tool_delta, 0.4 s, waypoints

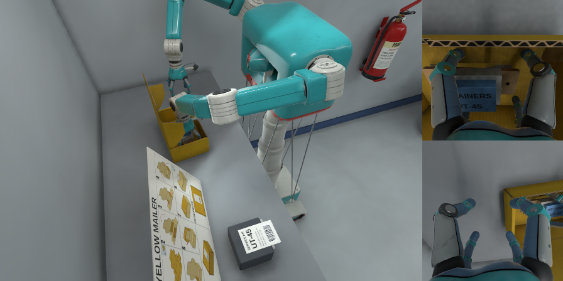R -195 762 997, -1 100 -9, -50 -9 -86, 79, tips 0 -46 123, 46 0 123, 0 46 123, -46 0 123. L -160 866 776, 0 100 1, 92 0 -39, 119, tips 0 66 123, 66 0 123, 0 -66 123, -66 0 123. Base. Camera 891, -4 75 66, 100 6 0

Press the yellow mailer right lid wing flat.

R429534503493515464501t500500500i500500500m500501500r500500500 L500500508500500500499t500500500i500500500m500500500r500500500 B500500500
